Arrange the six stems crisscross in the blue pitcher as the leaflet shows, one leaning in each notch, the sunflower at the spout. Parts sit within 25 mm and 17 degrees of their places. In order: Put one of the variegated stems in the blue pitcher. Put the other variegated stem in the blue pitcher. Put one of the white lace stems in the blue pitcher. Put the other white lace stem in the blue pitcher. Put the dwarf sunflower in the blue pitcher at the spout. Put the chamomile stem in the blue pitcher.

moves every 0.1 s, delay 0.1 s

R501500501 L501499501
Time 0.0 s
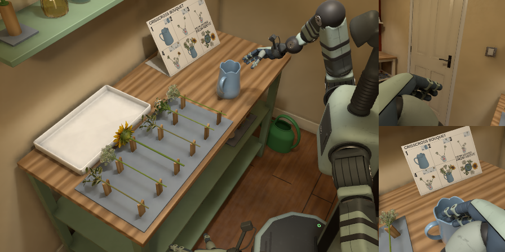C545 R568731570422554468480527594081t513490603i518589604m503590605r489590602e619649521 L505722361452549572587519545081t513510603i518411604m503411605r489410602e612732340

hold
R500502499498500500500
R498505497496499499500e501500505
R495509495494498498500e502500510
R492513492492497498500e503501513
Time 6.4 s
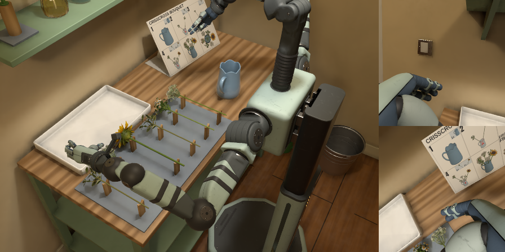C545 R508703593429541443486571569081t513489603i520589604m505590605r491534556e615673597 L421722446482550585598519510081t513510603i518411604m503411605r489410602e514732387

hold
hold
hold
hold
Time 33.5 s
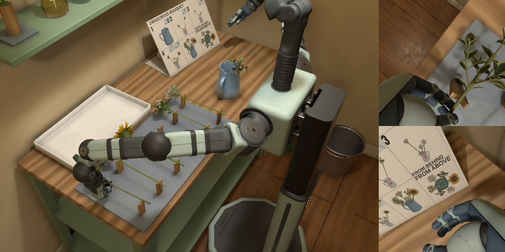C545 R557740669430541442485571569020t512523605i520556605m505555606r491534556e613697610 L432774446545557569532418548003t513470604i520455605m505455605r492466554e482701426

L511456515510507503500
L517457524512508504500
L522461531514509504500e518481477
L525468535513510504500e518487477
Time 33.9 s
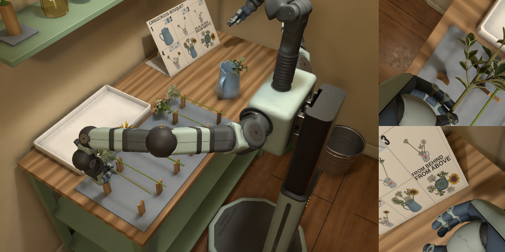C545 R557740669430541442485571568020t512523605i520556605m505555606r491534556e613697610 L436757452548550572539414534003t513470604i520455605m505455605r492466554e487693421

L527473539513510504500
L528476542513509504500
L529479543512509504500
L529481544511509504500
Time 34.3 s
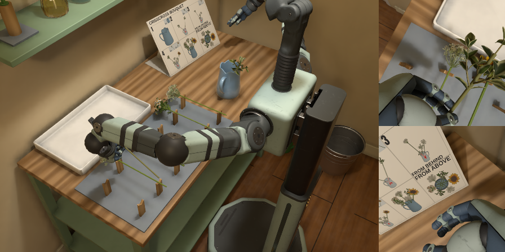C545 R557740669430541442485571568020t512523605i520556605m505555606r491534556e613697610 L447745468556541573548413512003t513470604i520455605m505455605r492466554e494691410

L529483544511509503500
L530484545511509504500
L530486545510508504500
L529487544509507504500
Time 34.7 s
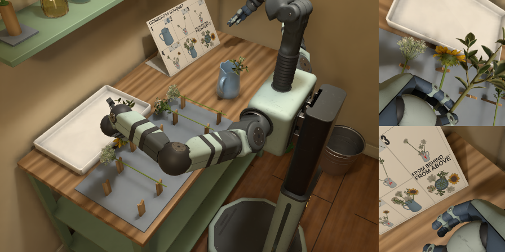C545 R557740669430541442485571569020t512523605i520556605m505555606r491534556e613697610 L459737487563533570553416492003t513470604i520455605m505455605r492466554e495694406

L530488545509508504500
L530488545509508504500
L529489545509507504500
L529490545508506504500
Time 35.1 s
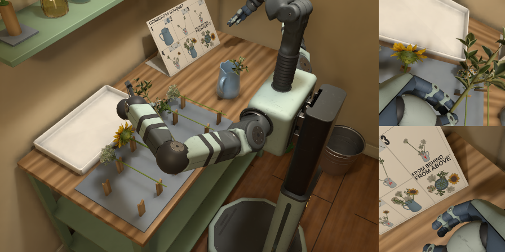C545 R557740669430541442485571569020t512523605i520556605m505555606r491534556e613697610 L472732506569529566556421476003t513470604i520455605m505455605r492466554e494694409

L530490546508506504500
L530490546508506504500
L529490545507506504500
L529490545507506503500
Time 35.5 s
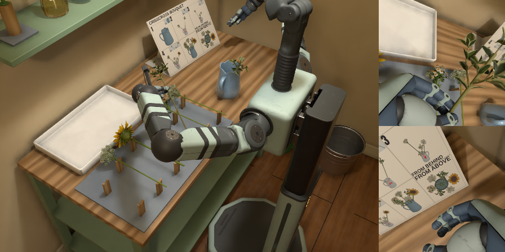C545 R557740669430541442485571569020t512523605i520556605m505555606r491534556e613697610 L484727525573525563558428462003t513470604i520455605m505455605r492466554e490691418

L530489546507505503500
L529489545507504503500e491493539
L529489545507504504500e492495541
L529489544507505504500
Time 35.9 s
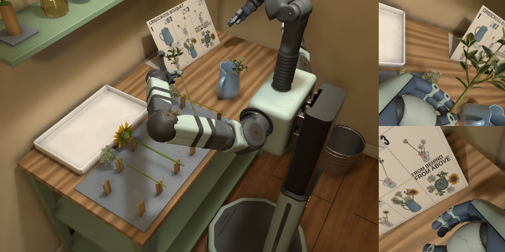C545 R557740669430541442485571569020t512523605i520556605m505555606r491534556e613697610 L497723545577523559557435451003t513470604i520455605m505455605r492466554e486687432

L529489544506504503500
L529489545506504502500
L530489545506504502500
L529488544506503503500
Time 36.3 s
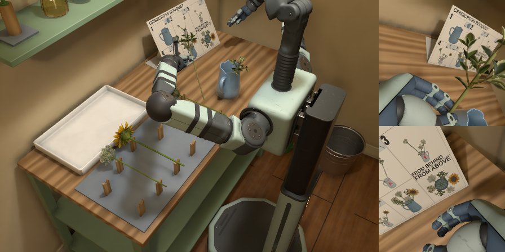C545 R557740669429541442485571569020t512523605i520556605m505555606r491534556e613697610 L509719564580521556556442441003t513470604i520455605m505455605r492466554e485684451

L529488544506503503500
L530488544507503502500
L528490541506503501500
L525490537506502501500
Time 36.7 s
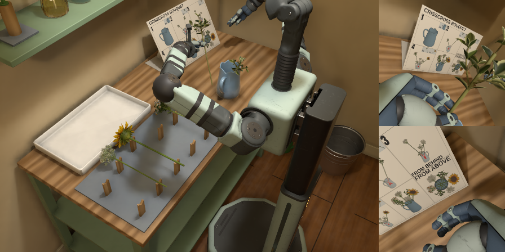C545 R557740669429541442485571569020t512523605i520556605m505555606r491534556e613697610 L521714583583519553555449434003t513470604i520455605m505455605r492466554e489682469

L519493527504501501500
L512495517503501501500
L506497507
hold
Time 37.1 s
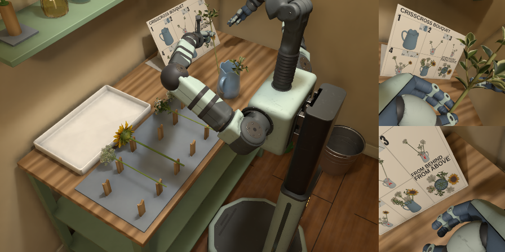C545 R557740670429541442485571568020t512523605i520556605m505555606r491534556e613697610 L530711596584517552553453429003t513470604i520455605m505455605r492466554e494683482

hold
hold
hold
hold
L500499497
